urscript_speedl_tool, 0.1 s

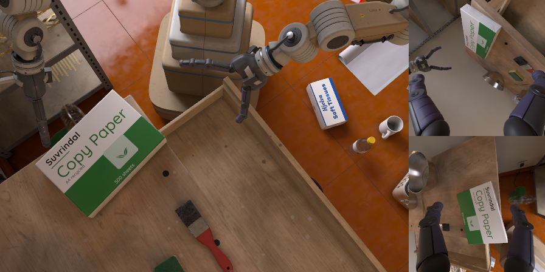R -380 899 258, -17 85 -50, -45 38 81, 126, tips 0 -74 146, 0 74 147. L 8 895 311, -78 56 -28, 63 64 -44, 126, tips 0 102 126, 0 -102 129. Camera 1323, 0 97 23, 100 0 0

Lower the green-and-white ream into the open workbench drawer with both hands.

speedl(in_tool([0.146, -0.142, 0.129, 0.10, 0.21, -0.77]), a=5) # right
rq_move(0) # right
set_thumb([0.000, 0.000, 0.000]) # right
set_index([0.000, 0.000, 0.000]) # right
speedl(in_tool([-0.004, -0.043, 0.012, 0.03, -0.41, -1.31]), a=5) # left
rq_move(0) # left
set_thumb([0.000, 0.000, 0.000]) # left
set_index([0.000, 0.000, 0.000]) # left
